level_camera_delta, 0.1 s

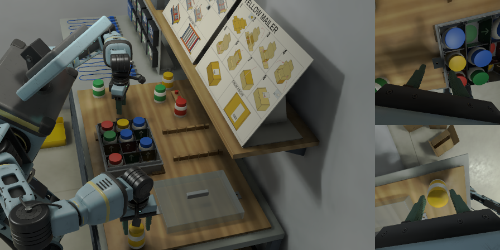R -73 1121 879, 0 100 0, -96 0 -29, 59. L -190 1080 1459, 1 100 0, -13 0 -99, 57. Base. Camera 1208, 5 62 78, 100 -8 0

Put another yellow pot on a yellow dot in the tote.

R500500500500500500480 L500500500 B500500500
